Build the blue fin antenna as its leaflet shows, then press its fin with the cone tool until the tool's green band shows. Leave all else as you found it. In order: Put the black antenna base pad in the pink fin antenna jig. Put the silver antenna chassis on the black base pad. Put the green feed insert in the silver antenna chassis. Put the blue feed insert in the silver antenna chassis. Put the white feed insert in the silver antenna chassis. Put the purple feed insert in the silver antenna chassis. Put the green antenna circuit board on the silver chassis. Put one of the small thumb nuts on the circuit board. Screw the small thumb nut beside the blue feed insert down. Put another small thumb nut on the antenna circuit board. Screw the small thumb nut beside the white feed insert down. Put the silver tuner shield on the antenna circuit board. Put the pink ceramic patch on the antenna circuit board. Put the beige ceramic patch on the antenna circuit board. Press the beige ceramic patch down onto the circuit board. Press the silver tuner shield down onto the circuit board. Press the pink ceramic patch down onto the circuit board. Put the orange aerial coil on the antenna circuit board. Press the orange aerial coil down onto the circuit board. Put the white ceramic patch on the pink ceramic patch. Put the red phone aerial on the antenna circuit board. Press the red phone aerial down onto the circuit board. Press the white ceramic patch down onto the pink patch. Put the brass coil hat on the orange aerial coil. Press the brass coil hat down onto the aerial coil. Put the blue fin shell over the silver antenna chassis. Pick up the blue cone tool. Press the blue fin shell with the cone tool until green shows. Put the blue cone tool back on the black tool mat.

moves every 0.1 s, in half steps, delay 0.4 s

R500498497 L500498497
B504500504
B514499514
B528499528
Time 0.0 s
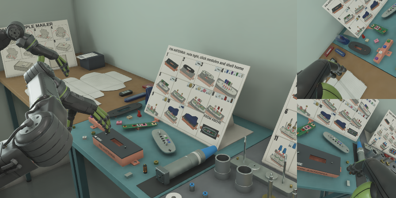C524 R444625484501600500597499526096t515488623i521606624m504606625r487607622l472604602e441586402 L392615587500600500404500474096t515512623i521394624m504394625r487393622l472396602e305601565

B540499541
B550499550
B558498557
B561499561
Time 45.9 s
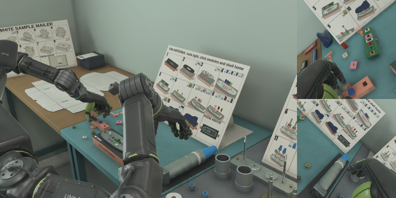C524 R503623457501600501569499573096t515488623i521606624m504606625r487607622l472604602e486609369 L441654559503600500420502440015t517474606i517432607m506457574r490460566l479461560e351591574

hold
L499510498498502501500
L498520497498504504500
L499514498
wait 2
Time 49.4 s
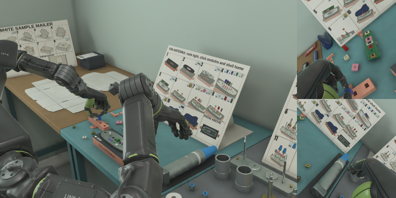C524 R503623457501600501569499573096t515488623i521606624m504606625r487607622l472604602e486609369 L441650558501600500419500441002t518467606i519444608m506456564r490459557l478459551e351590574

L503466490498500501500
L512452472
L523450446496498501500
L532460422
L541472406497498502500e577448466
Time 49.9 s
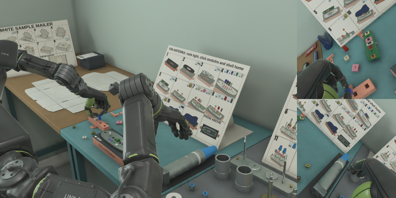C524 R503623457501600501569499573096t515488623i521606624m504606625r487607622l472604602e486609369 L441648558501600499419500441003t518467606i519444608m506455563r490457556l478458551e351587573

L543488399494496502500e585450458
L543498399494496502500e589460455
L539508405494498502500e585474458
L533520416494498502500e579486460
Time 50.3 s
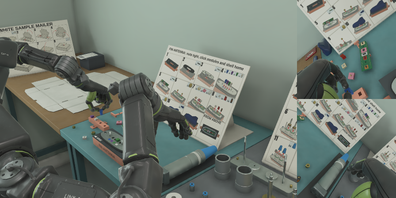C524 R503623457501600501569499573096t515488623i521606624m504606625r487607622l472604602e486609369 L447639545500600497420498440003t518467606i519444608m506455563r490457556l478458551e363578567

L525530440e562496470
L512536466497500500500e541506485
L502530489e520510497
L497514500
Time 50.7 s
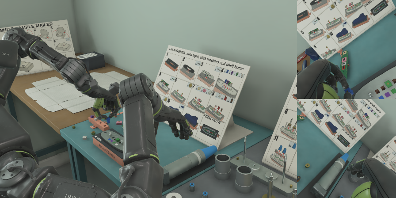C524 R503623457501600501569499573096t515488623i521606624m504606625r487607622l472604602e486609369 L456639523498600493421494439003t518467606i519444608m506455563r490457556l478458551e381572558

hold
hold
hold
L496498498
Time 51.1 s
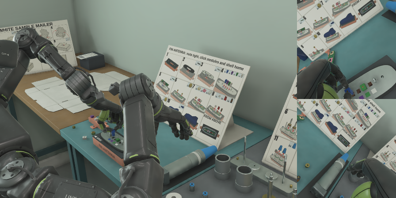C524 R503623457501600501569499573096t515488623i521606624m504606625r487607622l472604602e486609369 L459646517498600492422493438003t518467606i519444608m506455563r490457556l478458551e387573556

L494500499499502498500
hold
hold
L498502501
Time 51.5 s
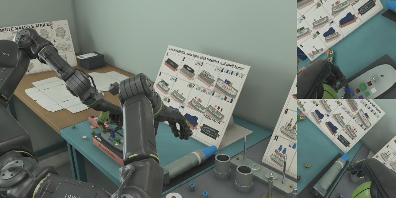C524 R503623457501600501569499573096t515488623i521606624m504606625r487607622l472604602e486609369 L459646517498600492422493438003t518467606i519444608m506455563r490457556l478458551e387573556

hold
L498502504
L498502504
hold
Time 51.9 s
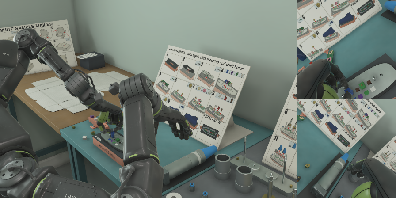C524 R503623457501600501569499573096t515488623i521606624m504606625r487607622l472604602e486609369 L459646517499600491421494439003t518467606i519444608m506455563r490457556l478458551e387573556

L497502500
hold
hold
hold
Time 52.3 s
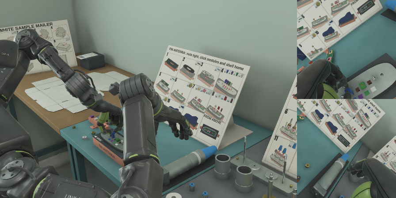C524 R503623457501600501569499573096t515488623i521606624m504606625r487607622l472604602e486609369 L459647517499600491421494439003t518467606i519444608m506455563r490457556l478458551e387574557

hold
hold
L497498502
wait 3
L497504500
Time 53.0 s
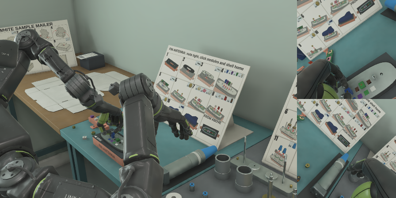C524 R503623457501600501569499573096t515488623i521606624m504606625r487607622l472604602e486609369 L459648517499600491421494439003t518467606i519444608m506455563r490457556l478458551e387574557

L497510500
L498512501
L498510501t500498497i500504498
L498506501
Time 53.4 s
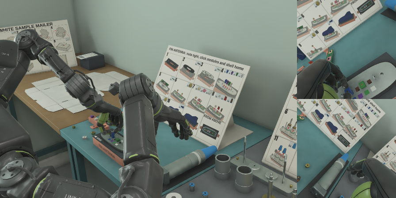C524 R503623457501600501569499573096t515488623i521606624m504606625r487607622l472604602e486609369 L459648517499600491421494439003t518467606i519444608m506455563r490457556l478458551e387574557

L497504500
hold
hold
hold
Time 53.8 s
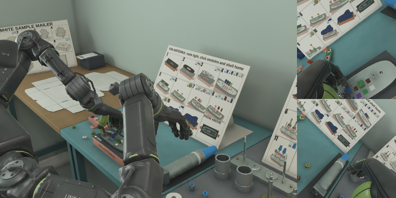C524 R503623457501600501569499573096t515488623i521606624m504606625r487607622l472604602e486609369 L459650517499600491421494439003t518467606i519444608m506455563r490457556l478458551e388575557

Lt500499499i500503499
Lt499500500i500501500
Lt500502500i500498500
Lt500505501i499495500
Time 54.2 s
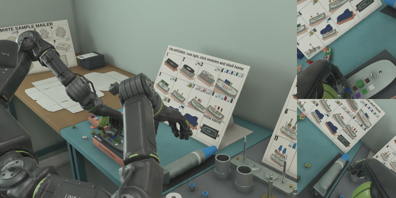C524 R503623457501600501569499573096t515488623i521606624m504606625r487607622l472604602e486609369 L459651517499600491421494439003t518467605i518444608m506455563r490457556l478458551e388575557

Lt500509500i499487499m500501503r500501502l500501501
Lt500505500i499489499m500501506r500503503l501502505
Li499493499r500502506l500501503
Li500499500m500500506r500501504l501501506
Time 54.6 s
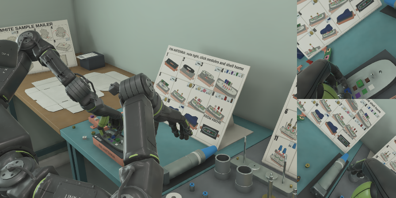C524 R503623457501600501569499573096t515488623i521606624m504606625r487607622l472604602e486609369 L459651517499600491421494439005t518469606i518442608m506455563r490457556l478458551e388575557

L498488504m500500505r500500503l500501504
L496470508m500501505r500500502
L488460524502500499500t500500501r500500502l500501502
L475464548r500500502e447492519
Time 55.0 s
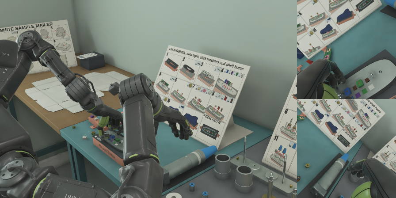C524 R503623457501600501569499573096t515488623i521606624m504606625r487607622l472604602e486609369 L459651517499600491421494439015t518474606i517432607m506456569r490459561l478460555e388575557

L465474570504500499500m500500501r500500502e428502530
L458486588504500499500r500500502e418518540
L453496596504502499500r500500502e412530542
L453502599506502498500e409536539
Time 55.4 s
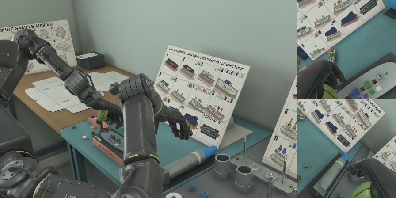C524 R503623457501600501569499573096t515488623i521606624m504606625r487607622l472604602e486609369 L456644522499600492421494439014t518474606i517432608m506457574r490459563l478461559e381574560

L453506599e410542533
L452510597504500499500e413546526
L455520592506500498500e424548521
L462530577e437548516
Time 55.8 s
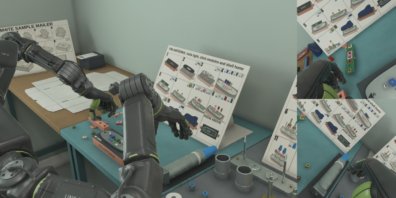C524 R503623457501600501569499573096t515488623i521606624m504606625r487607622l472604602e486609369 L447643542500600495420497440015t518474607i517432608m506457574r490460566l478461559e362579568

L474538553e461544514
L487540527502500499500e482540513
L496530508e494526509
L498514501e501514504
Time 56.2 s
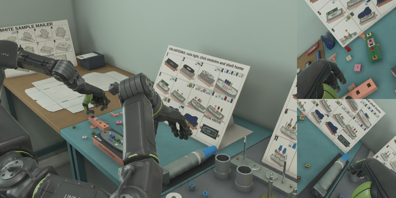C524 R503623457501600501569499573096t515488623i521606624m504606625r487607622l472604602e486609369 L438648562501600498420500440015t518474607i517432608m506457574r490460566l478461559e346590573

hold
hold
hold
hold
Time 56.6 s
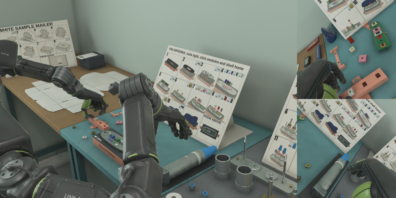C524 R503623457501600501569499573096t515488623i521606624m504606625r487607622l472604602e486609369 L436654565501600499420500440015t518474607i517432608m506457574r490460566l478461559e343596575

hold
L502498499
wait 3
L497506500501500502500
L496512498
L496512498501500502500
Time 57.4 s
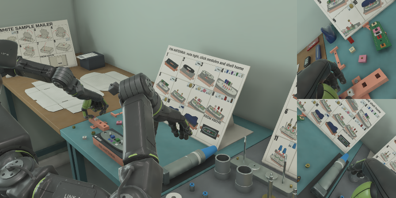C524 R503623457501600501569499573096t515488623i521606624m504606625r487607622l472604602e486609369 L436654565502600499420501440015t518474607i517432608m506457574r490460566l478461559e344596575

L497508500
hold
L500500500
hold
hold
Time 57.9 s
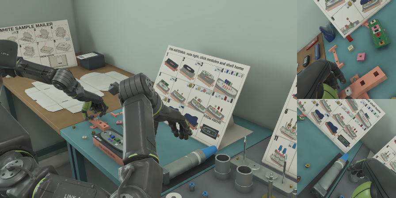C524 R503623457501600501569499573096t515488623i521606624m504606625r487607622l472604602e486609369 L436657565500600500420500440015t518474607i517432608m506457574r490460566l478461559e344596575

Lt500495500i500505500
hold
Li500505500
Lt500498500i501505500
Lt500499500i501505500
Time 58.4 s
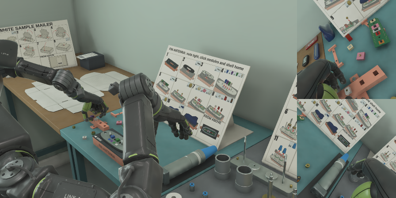C524 R503623457501600501569499573096t515488623i521606624m504606625r487607622l472604602e486609369 L436657565500600500420500440013t518473607i517433608m506457574r490460566l478461559e344596575

Lt500498500i501505500
Lt500497500i500505500
Lt500496500i500505500
Li500505500
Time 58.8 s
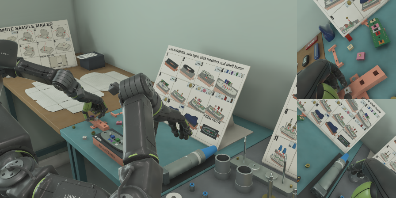C524 R503623457501600501569499573096t515488623i521606624m504606625r487607622l472604602e486609369 L436657565500600500420500440006t518469607i518440608m506457574r490460566l478461559e344596575

Lt500500499i500502499
Lt500498497i501504497m500500498r500500499l501500499
Lt500497497m500500497r500500497l501499497
L499498498t500495498i501505497m500500497
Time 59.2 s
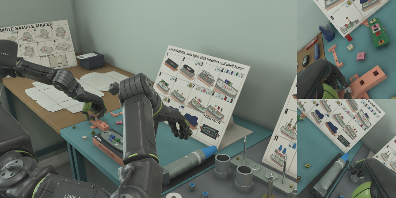C524 R503623457501600501569499573096t515488623i521606624m504606625r487607622l472604602e486609369 L436657565500600500420500440001t517466607i518444609m506457574r490460566l478461559e344596575

L499492498i501506497m500500497r500500497
L499486498m500500497r500500497l500500498
L498480501m500500497l500500498
L498474501m500500497r500500497l500500498
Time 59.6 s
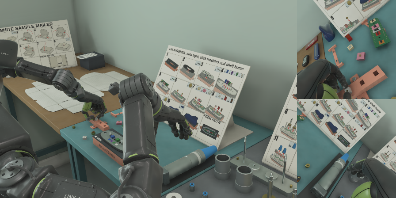C524 R503623457501600501569499573096t515488623i521606624m504606625r487607622l472604602e486609369 L436657565500600500420500440001t518466606i519443608m506457572r490460563l479460557e344596575

L498472501m500500497r500500497l500499498
L500472500
L499482498t501495497m500500497r499499497l500499498
hold
